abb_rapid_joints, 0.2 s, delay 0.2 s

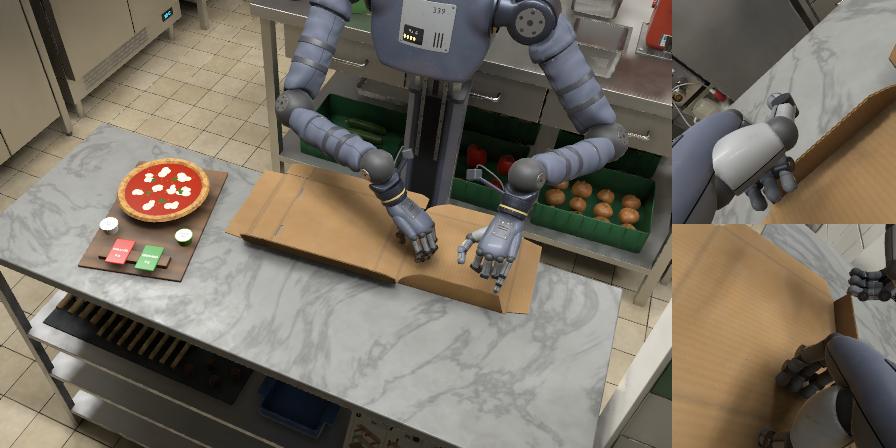R joints 44 8 -64 86 52 -64 -17, 463 117 18, 0 -1 -100, 21 98 -1, 44, tips 15 17 125, 21 75 125, 4 78 125, -12 77 122, -28 79 110. L joints 11 45 -18 114 30 -65 25, 526 284 68, 12 -1 -99, -99 12 -12, 0, tips 54 -91 69, 20 -39 111, 5 -37 105, -9 -35 101, -28 -90 109. Torso joints 769. Base. Camera 1467 341 1149, -64 -26 -72, -39 92 1
T_ROB_R: MoveAbsJ [43.7,7.9,-64.0,85.7,52.2,-64.1,-16.9], vmax, fine, tool0;
T_ROB_R: g_MoveTo 44.0;
T_ROB_R: Set_thumb [15.1,17.4,124.6];
T_ROB_R: Set_index [21.1,75.2,125.3];
T_ROB_R: Set_middle [4.0,77.6,125.3];
T_ROB_R: Set_ring [-12.4,76.7,121.7];
T_ROB_R: Set_little [-27.5,79.0,109.5];
T_ROB_L: MoveAbsJ [10.9,45.0,-17.7,114.3,29.9,-64.7,25.2], vmax, fine, tool0;
T_ROB_L: g_MoveTo 0.0;
T_ROB_L: Set_thumb [54.4,-90.8,68.7];
T_ROB_L: Set_index [20.0,-39.4,111.4];
T_ROB_L: Set_middle [5.5,-37.4,105.1];
T_ROB_L: Set_ring [-9.3,-35.2,101.4];
T_ROB_L: Set_little [-28.1,-89.7,108.7];
Set_torso [769.2];
Set_base [0.0,0.0,0.0];

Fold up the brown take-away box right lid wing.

T_ROB_R: MoveAbsJ [43.4,7.5,-64.9,83.4,51.6,-64.4,-17.0], vmax, fine, tool0;
T_ROB_R: g_MoveTo 49.2;
T_ROB_R: Set_thumb [15.7,17.2,123.8];
T_ROB_R: Set_index [21.0,88.9,125.2];
T_ROB_R: Set_middle [4.0,74.6,126.3];
T_ROB_R: Set_little [-27.5,78.9,109.5];
T_ROB_L: MoveAbsJ [8.1,57.4,-13.7,112.1,52.9,-55.7,7.9], vmax, fine, tool0;
T_ROB_L: Set_thumb [54.5,-90.7,68.6];
T_ROB_L: Set_index [19.0,-35.4,107.4];
T_ROB_L: Set_middle [5.0,-37.5,104.3];
T_ROB_L: Set_ring [-9.3,-35.4,101.6];
T_ROB_L: Set_little [-27.9,-90.2,109.2];
Set_torso [768.4];
Set_base [0.1,0.0,0.0];
